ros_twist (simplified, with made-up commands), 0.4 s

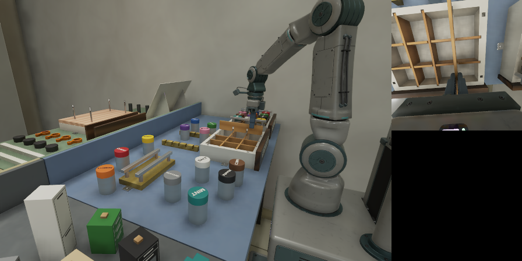R 307 -254 110, 0 0 -100, -2 -100 0, 5. Base. Camera 181 673 363, 38 -87 -30, -91 -41 2

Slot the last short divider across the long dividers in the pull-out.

twist: {linear: {x: -0.003, y: -0.003, z: -0.024}, angular: {x: 0.00, y: 0.00, z: 0.00}}
gripper: {position: 0.000}
cmd_vel: {linear: {x: 0.000, y: 0.000}, angular: {z: 0.000}}
